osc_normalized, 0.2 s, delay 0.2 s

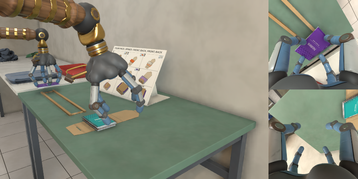R 680 -138 941, 33 5 -94, 58 78 24, 120, tips 0 -70 178, 70 0 179, 0 70 179, -69 0 179. L 199 554 859, 1 0 -100, -82 -57 0, 106, tips 0 63 179, 45 0 175, 0 -63 179, -45 0 175. Base. Camera 705 -793 1184, 2 96 -27, 100 -3 -1

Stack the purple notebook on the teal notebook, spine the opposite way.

[0.000, 0.000, 0.000, 0.000, 0.000, 0.000, -0.23, 0.000, 0.000, 0.000, 0.000, 0.000, 0.000, 0.000, 0.000, 0.000, 0.000, 0.000, 0.000, 0.000, 0.000, 0.000, 0.000, 0.000, 0.000, 0.06, 0.000, 0.000, 0.000, 0.000, 0.000, 0.000, 0.000, 0.000, 0.000, 0.000, 0.000, 0.000, 0.000, 0.000, 0.000]
